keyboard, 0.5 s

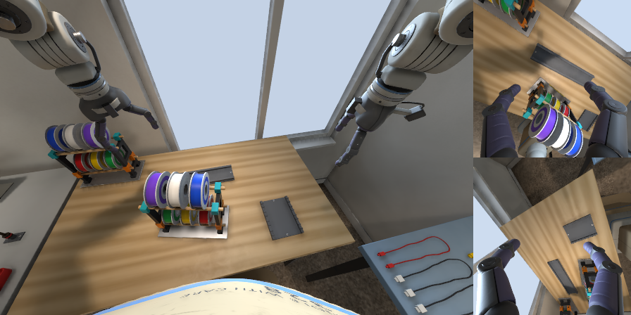R 280 291 314, 1 98 17, -32 17 -93, 107, tips 0 -62 146, 0 62 147. L -291 293 345, -1 98 20, 73 -13 67, 107, tips 0 62 146, 0 -62 147. Base. Camera 1397, 0 74 67, 100 0 0

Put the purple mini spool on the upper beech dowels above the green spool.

L> d30 r2 s13 k1 e5 j1
